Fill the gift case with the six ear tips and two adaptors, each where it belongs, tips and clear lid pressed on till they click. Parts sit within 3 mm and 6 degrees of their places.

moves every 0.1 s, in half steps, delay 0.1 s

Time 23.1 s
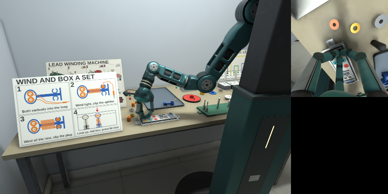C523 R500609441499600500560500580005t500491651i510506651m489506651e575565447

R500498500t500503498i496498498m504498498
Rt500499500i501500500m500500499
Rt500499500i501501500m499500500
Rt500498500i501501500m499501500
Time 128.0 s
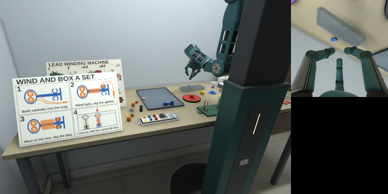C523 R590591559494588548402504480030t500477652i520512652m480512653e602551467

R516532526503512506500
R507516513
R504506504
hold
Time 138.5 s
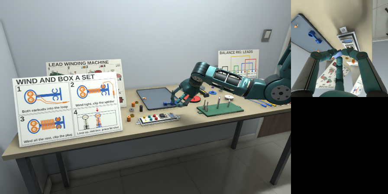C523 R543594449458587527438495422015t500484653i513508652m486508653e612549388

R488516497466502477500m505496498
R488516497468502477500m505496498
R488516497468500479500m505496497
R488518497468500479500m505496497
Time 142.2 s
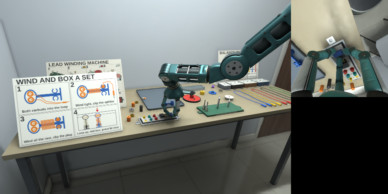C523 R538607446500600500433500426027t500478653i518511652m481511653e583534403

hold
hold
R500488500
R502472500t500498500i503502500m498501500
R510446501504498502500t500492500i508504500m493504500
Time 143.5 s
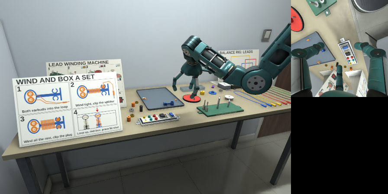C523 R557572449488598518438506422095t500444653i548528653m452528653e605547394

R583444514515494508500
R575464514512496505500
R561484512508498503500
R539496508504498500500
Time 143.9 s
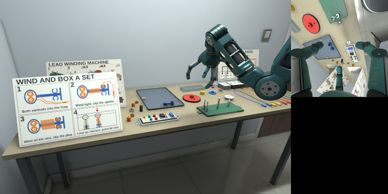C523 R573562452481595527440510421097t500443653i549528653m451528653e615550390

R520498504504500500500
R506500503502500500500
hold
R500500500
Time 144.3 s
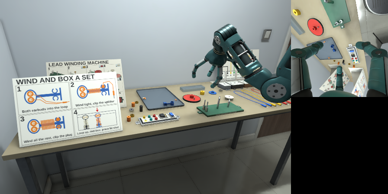C523 R577561453481594528440512421097t500443653i549528653m451528653e617550389

hold
B501500501
B506500508
B517500522
B530501538
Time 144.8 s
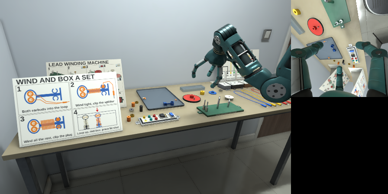C523 R576561453480594528442512420097t500443653i549528653m451528653e615550391

R493504507 B541502551
B550503561
B555503568
B558504572
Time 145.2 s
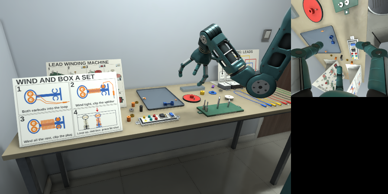C523 R554561460476594525455512411097t500443653i549528653m451528653e602550405

R498500496 B558504572
B555503567
R500500498 B548503559
B539502550
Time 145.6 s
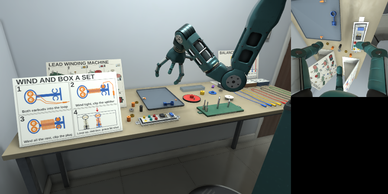C523 R525562462472594519474512404098t500443653i549528653m451528653e584550418

B528501535
B515501518
R506496497
R508496499
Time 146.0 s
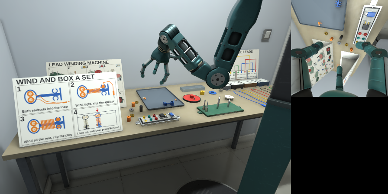C523 R512562462471594517483512402098t500443653i549528653m451528653e577550422

hold
hold
R496502502
hold
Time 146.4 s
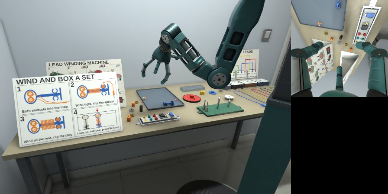C523 R513561462470594517482512402098t500443653i549528653m451528653e577550422

hold
hold
R511500509
R522504522500502502500
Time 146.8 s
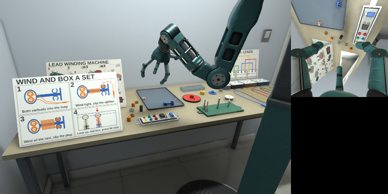C523 R513561462470594517483512402098t500443653i549528653m451528653e578550422

R542508544502508504500
R558512562502512504500
R571512571506514503500
R577514576510518501500
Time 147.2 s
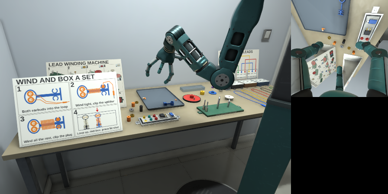C523 R520563470469593519478512403098t500443653i549528653m451528653e583551421

R579514578514522499500
R578514580516524500500
R576514580516524498500
R576514580517526496500
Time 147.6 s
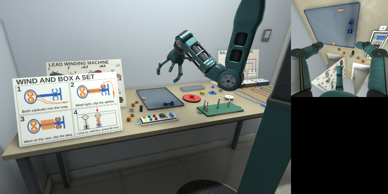C523 R539566489472591532462520410098t500443653i549528653m451528653e592551417

R576514580517528496500
R578514580515526495500
R578514580517526494500
R576514582521526492500
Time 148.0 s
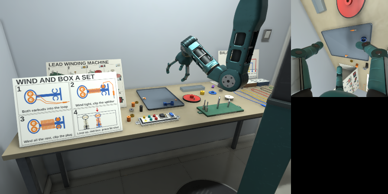C523 R556569506482588545447530420098t500443653i549528653m451528653e592551417

R576512582523526494500
R576510580520524496500
R576508580516520500500
R572506580514516501500
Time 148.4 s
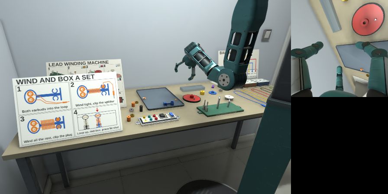C523 R572572523494581558436541435098t500443653i549528653m451528653e590551421

R563502569510512501500
R549500553506508503500
R531500533
R516498518502502500500
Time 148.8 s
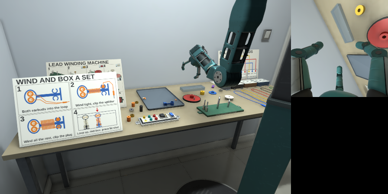C523 R584572535496578563431543442098t500443653i549528653m451528653e589551426

hold
hold
hold
hold
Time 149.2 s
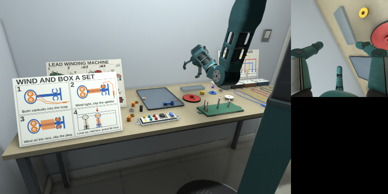C523 R586572537497577563430544443098t500443653i549528653m451528653e589551428

R500506500
R500518500e500516500
R500534500e500534500
R500546500e500544500
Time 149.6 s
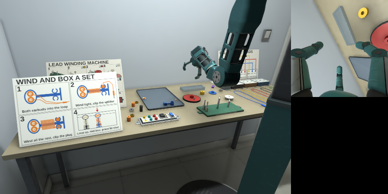C523 R586576537497577563430544443098t500443653i549528653m451528653e589554427

R498552500e500544498
R500548500e500544498
R500544500e500544500
R500536500e500544502
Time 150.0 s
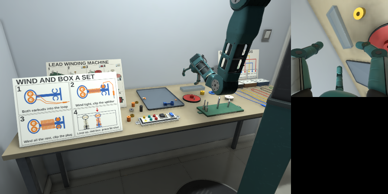C523 R586586537497577563430544443098t500443653i549528653m451528653e589563427

R500524500e500538504
hold
hold
hold
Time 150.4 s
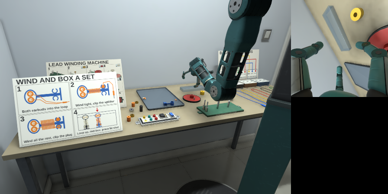C523 R586589537497577563430544443098t500443653i549528653m451528653e589568428

hold
hold
R499506512494500499500
R498512524486500499500
R498514536476502498500
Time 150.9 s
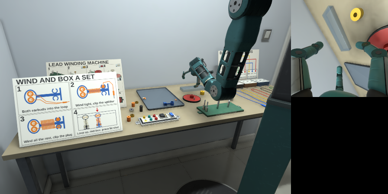C523 R586590538497578562430543442098t500443653i549528653m451528653e589568429

R498516542468502499500
R498514544466500499500
R498514540464500498500
R496514536464500498500
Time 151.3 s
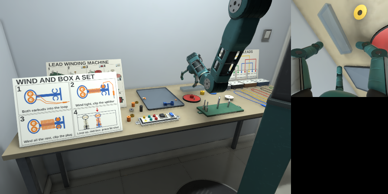C523 R585594546498591542430529434098t500443653i549528653m451528653e586562450

R496516536464500498500
R497520534464500498500
R499526532466500497500
R499538530468500497500
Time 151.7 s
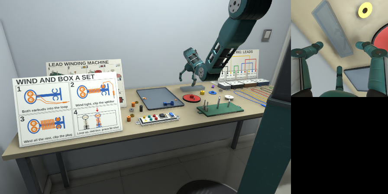C523 R585598553499599517431512429098t500443653i549528653m451528653e583552468

R499550526472500499500
R498552516482500500500
R498548504
R498534498
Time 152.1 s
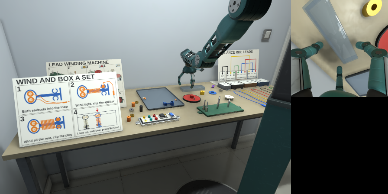C523 R585608557500600499431500428098t500443653i549528653m451528653e582541480

R500518498
hold
hold
hold
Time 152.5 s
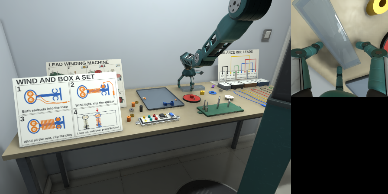C523 R585611557500600500431500428098t500443653i549528653m451528653e582541480

Rt500503500i498499500m502499500
Rt500508500i493496500m506496500
Rt500512500i490494500m510495500
Rt500510500i491495500m509495500
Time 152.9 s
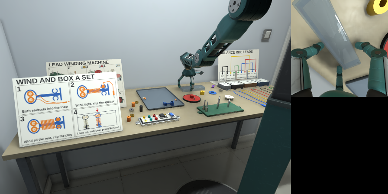C523 R585611557500600500431500428085t500450653i544525653m455526653e582541480

Rt500505499i492496499m507496499
Rt500513497i482490496m516490496
Rt500521495i472484492m526485492
Rt500521495i471483491m526485492
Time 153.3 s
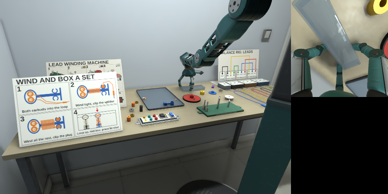C523 R585611557500600500431500428071t500458651i542524652m464521652e582541480

Rt500516496i471483491
Rt500514496
Rt500514496i469482490
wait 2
R500482500
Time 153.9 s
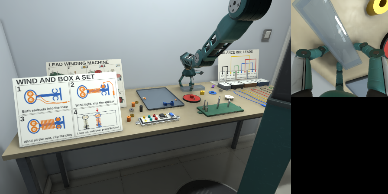C523 R585611557500600500431500428066t500462651i543525652m469518651e582541480

R496462502
R476448504505512511500
R451438503508522521500
R442422498510526525500
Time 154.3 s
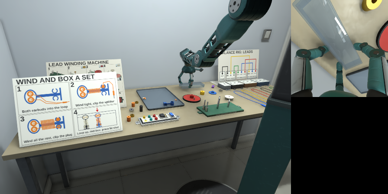C523 R580601558493600504425497434066t500462651i543525652m470518651e581543479

R444408492510526523500
R451402485508524523500
R452398479506524523500
R453402469508526525500
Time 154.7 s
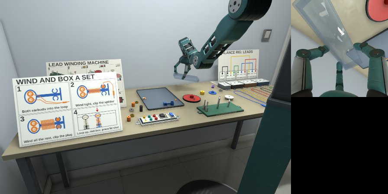C523 R568581555478597513416488448066t500462651i543525652m470518651e579544477

R446410460509528529500
R434438453510534537500
R425466450514540544500
R423490448515544548500
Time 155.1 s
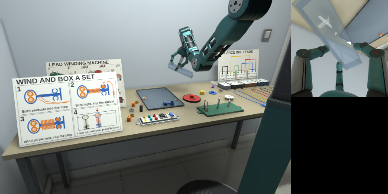C523 R554567547460586530411470467066t500462651i544525652m470518651e577549471

R425500446513544552500
R429504445509542553500
R431502445507540555500
R433500445504540557500
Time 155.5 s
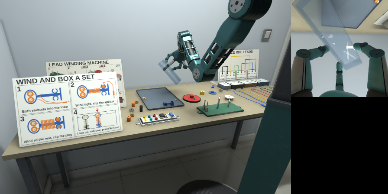C523 R538567536444564552421439491066t500462651i544525652m470518651e577559455

R435494445502538557500
R437476445500534558500
R437458447500532560500
R437448447496530562500
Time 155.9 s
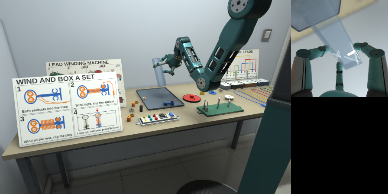C523 R525561525438538569453412506066t500462651i544525652m470518651e578564441

R435446443490526563500
R432446441484522563500
R428448436478520562500
R426452432468516557500
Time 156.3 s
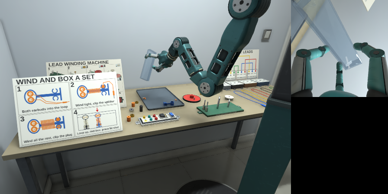C523 R510550513439518577498402521066t500462651i544525652m470518651e577566434

R425456428461512552500
R423460426457510544500
R423466424454508538500
R426470418451504529500
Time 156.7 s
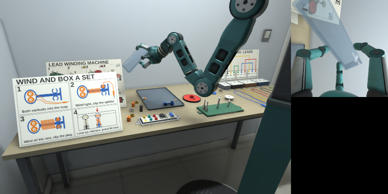C523 R494541497439521577532418548066t500462651i544525653m470518651e570564435

R428474414447502523500
R432476413448500517500
R435478409449500511500
R441480408451498505500
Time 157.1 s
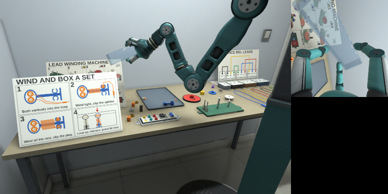C523 R481537481437537568542442570066t500462651i544525653m470518651e560561436

R443482404452498501500
R450482400454498499500
R452482399454496497500
R458484397456496494500
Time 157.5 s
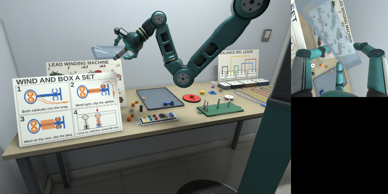C523 R468534457436559549541473587066t500462651i544525653m470518651e543552434

R462484396459496490500
R467484392463496488500
R469484392463496484500
R469484392466496480500
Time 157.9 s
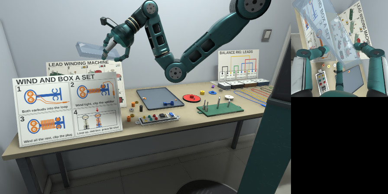C523 R461531437440574531538492592066t500462651i544525653m470518651e535546430

R469482392468496477500
R475482391470496477500
R485482390472496477500
R499482389474494479500
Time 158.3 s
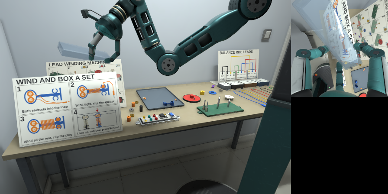C523 R456528413454588511536507593066t500462651i544525653m470518651e524536423

R513482395476496481500
R521486414479496486500
R521488434485496490500
R514492459490498495500
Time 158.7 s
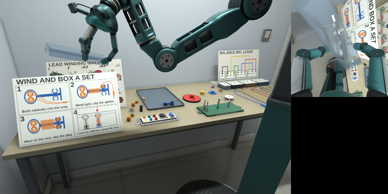C523 R459525391466594495535518592066t500462651i544525653m470518651e520530413

R508496479
R505498492
hold
hold
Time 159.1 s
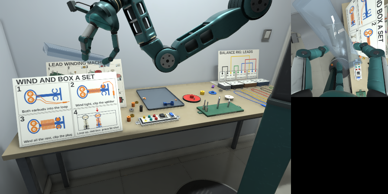C523 R460524388466594493535520592066t500462651i544525653m470518651e520530411

hold
hold
hold
R500500502
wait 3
B500500502
B500500511
B500500523
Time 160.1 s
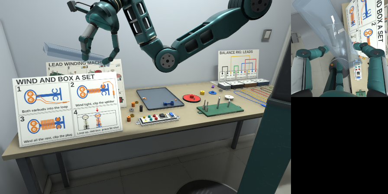C523 R460525388466594493534520592066t500462651i544525653m470518651e520530411

B500500536
R500500496 B500500547
B500500558
B500500566
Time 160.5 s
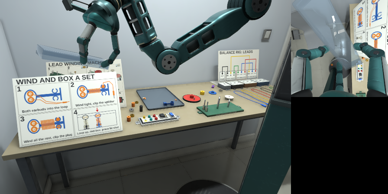C523 R463525371468594489524520595066t500462651i544525653m470518651e520530399

R500498498 B500500571
B500500576
B499500580
B499500581
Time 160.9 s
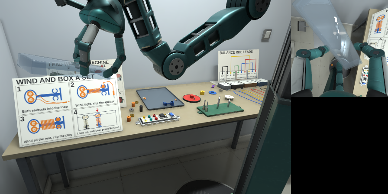C523 R473524341471594482503520598066t500462651i544525653m470518651e523530381

B499500579
R502500500498498500500 B499500576
B499500571
B499500565
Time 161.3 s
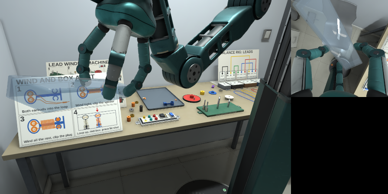C523 R488524316475594476483520596066t500462651i544525653m470518651e528530367

R500498502 B499500556
B499500545
R498498502 B499501534
R498500502500502500500 B499501522
